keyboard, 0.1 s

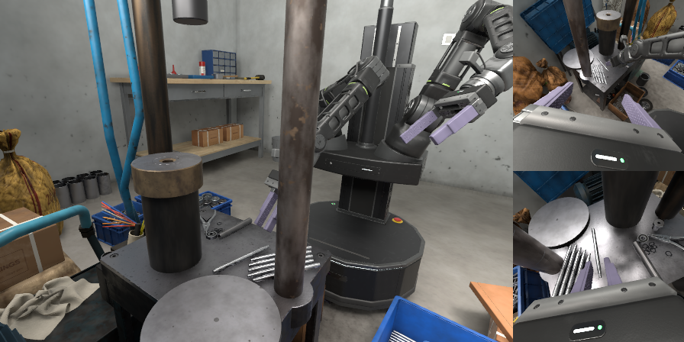R 26 357 641, -49 76 -43, -65 0 76, 26. L 381 117 625, -75 65 -13, 0 19 98, 110. Camera 432, 0 31 95, 100 -2 0

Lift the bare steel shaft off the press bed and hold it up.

R> d1 f2 s2
